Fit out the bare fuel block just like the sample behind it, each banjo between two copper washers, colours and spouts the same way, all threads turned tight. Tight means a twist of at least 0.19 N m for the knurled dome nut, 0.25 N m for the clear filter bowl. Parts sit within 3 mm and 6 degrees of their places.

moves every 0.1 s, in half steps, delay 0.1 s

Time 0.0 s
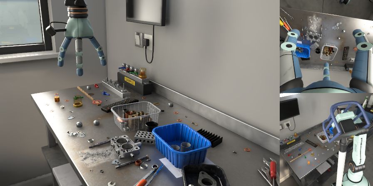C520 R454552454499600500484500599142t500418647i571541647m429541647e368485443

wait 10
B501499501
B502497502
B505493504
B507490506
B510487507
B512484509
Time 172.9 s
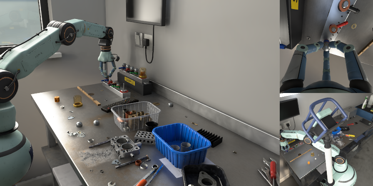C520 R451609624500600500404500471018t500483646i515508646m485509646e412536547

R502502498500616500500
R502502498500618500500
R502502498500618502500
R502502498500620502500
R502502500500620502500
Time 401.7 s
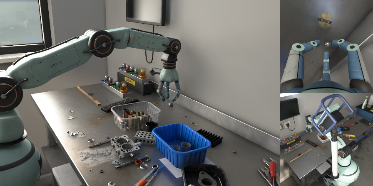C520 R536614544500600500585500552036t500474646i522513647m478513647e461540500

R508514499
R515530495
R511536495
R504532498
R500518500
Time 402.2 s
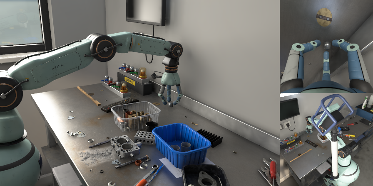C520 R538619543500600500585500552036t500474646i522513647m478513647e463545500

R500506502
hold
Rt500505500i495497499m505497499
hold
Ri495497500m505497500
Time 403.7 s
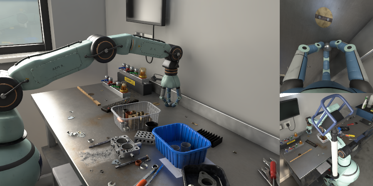C520 R538621543500600500585500552019t500485646i517509646m484509647e463545500

hold
hold
R500466500
R498432500500494500500
R490414503500472500500
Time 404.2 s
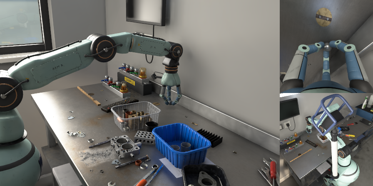C520 R538616543500600500585500553018t500486646i517509646m484509647e463545500

R479416508500446500500
R460428518500428500500
R439446530500418500500
R424464537498414500500
R420478540498414500500
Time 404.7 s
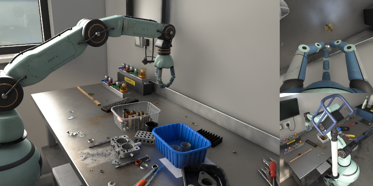C520 R527597548500600500541500591018t500486646i517509646m484509647e456530500

R417488544500412500500
R419496544500414500500
R421498549498414500500
R423498553498414500500
R424500557500414502500
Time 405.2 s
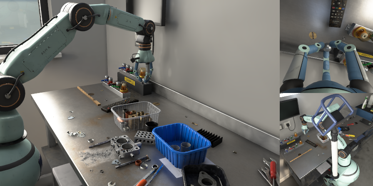C520 R505595561501600500460500592018t500486646i517509646m484509647e443516503

R426500557500414502500
R430498560500416500500
R432500564500414500500
R433502566500414500500
R435502568500412500500
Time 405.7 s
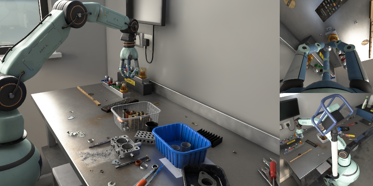C520 R485595578500600500406500533018t500486646i517509646m484509647e434514509

R439502570500414500500
R441508573500412500500
R445516571500414500500t500504498i492498497m508498497
R447526567500416500500
R461540550502426500500
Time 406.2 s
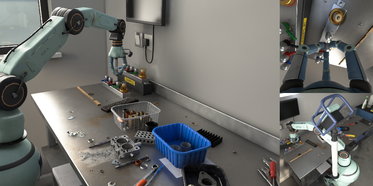C520 R469598597500600499412500452018t500486646i516509646m484509647e428521520

R477546532502438500500
R490528515502466500500
R498510504
hold
R500498500500500500500
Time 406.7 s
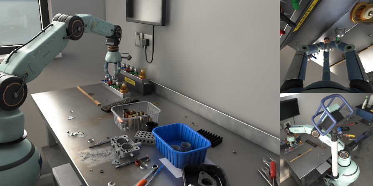C520 R464605603500600500435500424018t500486646i516509646m484510647e426528526

hold
R500500500
R502502500
R506508501
R510512501
R506508501
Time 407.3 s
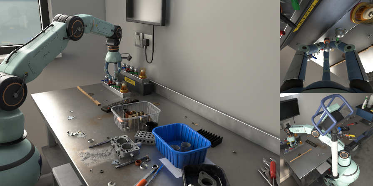C520 R465606603500600500435500424018t500486646i516509646m484510647e427529526

R502504500
hold
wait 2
R500502500
R500506500
R500508500
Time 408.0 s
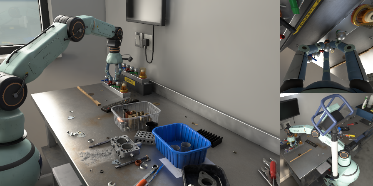C520 R466607603500600500435500424018t500486646i516509646m484510647e427529527

R500508500
R500508500
R500508500
R500500500
hold
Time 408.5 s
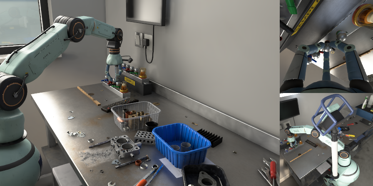C520 R466609603500600500435500424018t500486646i516509646m484509646e427530527

hold
hold
hold
hold
R500500500500508500500
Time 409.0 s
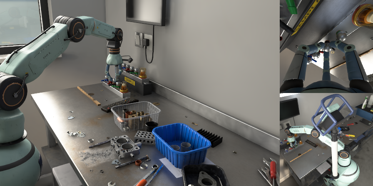C520 R466609603500600500435500424018t500486646i516509646m484510647e427530527

R500500500500550500500t500506497i488496494m512495494
R500502498500594500500t500508496i485495493m515493493
R500502498500614500500
R500500498500618500500t500508496
R500500498500616502500i485494493
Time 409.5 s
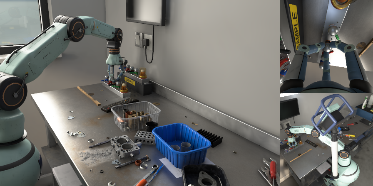C520 R466609603500600500401500484017t500487645i516509646m484509647e427530527

R500500496500616502500
R498500496500618500500
R498500498500618500500
R498500500502618502500
R498500500502618502500
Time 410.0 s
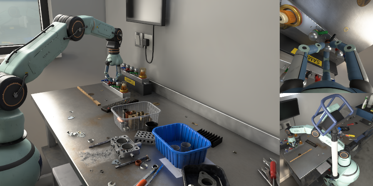C520 R465609602500600500442500582017t500487645i516509646m484509647e427529526

R498500500500618500500
R498500500500616500500
R496500502500618502500
R496500502500616502500
R498502502500616500500
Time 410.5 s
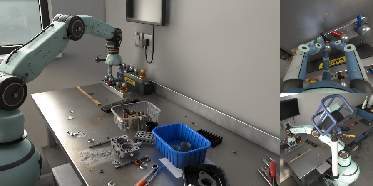C520 R464609602500600500549500587017t500487645i516509646m484509647e427528526

R498500502502616500500
R498500502502618502500
R500502504500618502500
R502500504500618500500t500507497i485495493m516493492
R502500504502618500500
